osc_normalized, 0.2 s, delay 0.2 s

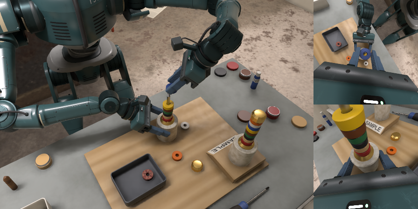R 448 167 70, 34 78 -53, 92 -40 1, 71. L 456 177 258, -31 -47 -83, -84 54 0, 32. Base. Camera 932 -81 784, -60 27 -75, 40 92 0

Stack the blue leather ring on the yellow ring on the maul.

[0.000, 0.000, 0.000, 0.000, 0.000, 0.000, -0.12, -0.005, -0.001, -0.005, 0.000, 0.000, 0.000, 1.00, 0.000, 0.000, 0.000]
